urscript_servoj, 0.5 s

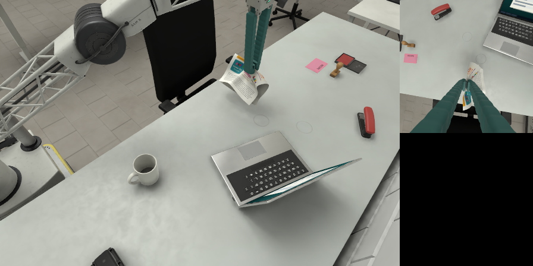R joints -65 55 22 3 94 68, 526 1060 934, 1 17 -99, -3 -99 -17, 2. Torso joints 185. Camera 943 306 1535, -41 45 -79, 70 71 4
servoj([-1.1350, 0.9529, 0.3867, 0.0594, 1.6445, 1.1785])
rq_move(253)
set_torso([0.185])

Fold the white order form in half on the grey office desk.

servoj([-1.1300, 0.9731, 0.3182, 0.0630, 1.7234, 1.1412])
rq_move(249)
